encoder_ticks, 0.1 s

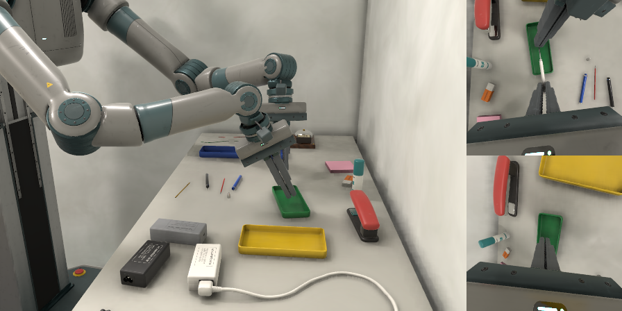R joints 48 16 -48 73 -140 72 -71, 777 -82 39, 38 24 -89, -86 -27 -44, 2. L joints 48 3 -31 64 35 -94 140, 737 38 57, 9 -24 -97, -94 -35 0, 8. Torso joints 779. Camera 924 -1041 454, -27 91 -32, 96 28 -2
2589,2227,1500,2876,455,2862,1241,2,2595,2076,1696,2777,2447,977,3639,8,779

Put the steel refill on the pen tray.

2649,2201,1494,2740,525,2912,1163,0,2592,2076,1696,2771,2446,985,3635,0,779
